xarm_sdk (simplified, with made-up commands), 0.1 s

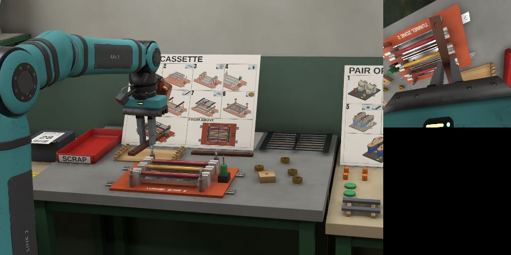R 638 111 105, 0 -1 -100, -18 98 -1, 17. Camera -598 -880 598, 79 54 -28, 55 -83 -4
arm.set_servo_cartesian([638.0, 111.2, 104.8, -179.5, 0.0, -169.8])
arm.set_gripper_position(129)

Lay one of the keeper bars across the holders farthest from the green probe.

arm.set_servo_cartesian([621.1, 120.9, 99.6, -179.9, 0.3, -162.3])
arm.set_gripper_position(0)
